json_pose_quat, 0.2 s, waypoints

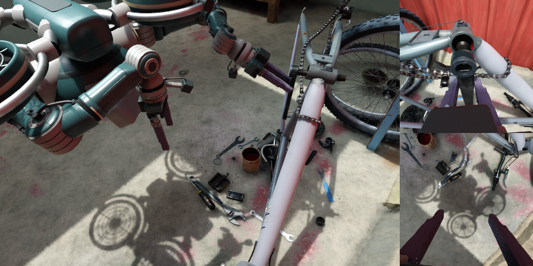R 292 37 592, 0 1 -100, 67 -74 -1, 80. L 451 385 614, 77 34 -53, 41 -91 1, 27. Camera 729 -195 1095, -53 42 -73, 71 70 -12
{"right": {"position": [0.292, 0.037, 0.592], "rotation": [0.005, -0.933, -0.360, -0.003], "gripper": 0.080}, "left": {"position": [0.451, 0.385, 0.614], "rotation": [0.096, -0.856, -0.187, -0.473], "gripper": 0.027}}

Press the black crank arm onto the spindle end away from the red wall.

{"right": {"position": [0.292, 0.038, 0.593]}, "left": {"position": [0.464, 0.390, 0.614], "rotation": [0.096, -0.859, -0.192, -0.465], "gripper": 0.000}}
